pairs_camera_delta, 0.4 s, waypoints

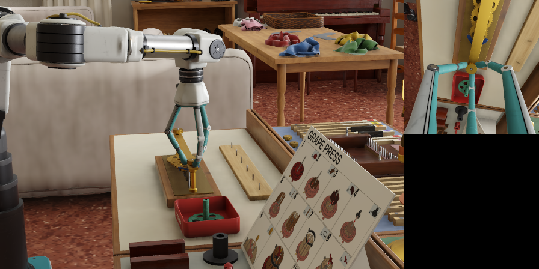R -23 66 1689, 1 97 26, 99 3 -15, 22, tips 0 -18 199, 15 8 199, -15 9 199. Camera 616, -2 -97 -26

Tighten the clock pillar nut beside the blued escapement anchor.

position x=+0 y=-1 z=+0 rotation rx=+1.0 ry=+59.7 rz=+16.2 grip=-15 thumb thumb_x=+0 thumb_y=+12 thumb_z=-3 index index_x=-14 index_y=-7 index_z=-5 middle middle_x=+13 middle_y=-9 middle_z=-5
